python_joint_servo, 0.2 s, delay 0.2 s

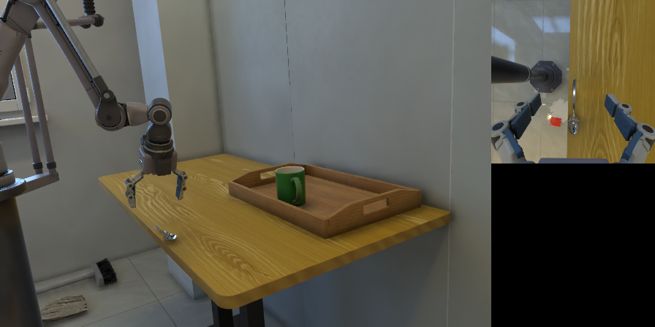R joints -23 36 158 18 101 70, 295 201 804, -29 21 -94, 70 71 -6, 106. Camera 773 -634 1078, -27 94 -21, 96 26 -9
arm.servo_j([-0.396, 0.629, 2.750, 0.312, 1.757, 1.216])
arm.gripper.move(0.106)

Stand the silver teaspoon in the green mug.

arm.servo_j([-0.402, 0.646, 2.764, 0.303, 1.756, 1.222])
arm.gripper.move(0.066)
